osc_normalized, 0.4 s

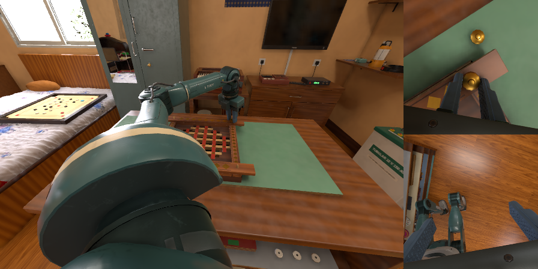R 350 -329 1142, 0 0 -100, 0 -100 0, 110. L 458 604 877, 23 5 -97, 26 -97 1, 25. Base. Head 66 35. Camera 66 81 1230, 34 75 -57, 91 -41 0

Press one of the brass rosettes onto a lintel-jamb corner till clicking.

[0.000, 0.000, 0.000, 0.000, 0.000, 0.000, -1.00, 0.000, 0.000, 0.000, 0.000, 0.000, 0.000, 0.27, 0.000, 0.000, 0.000, 0.000, 0.000]
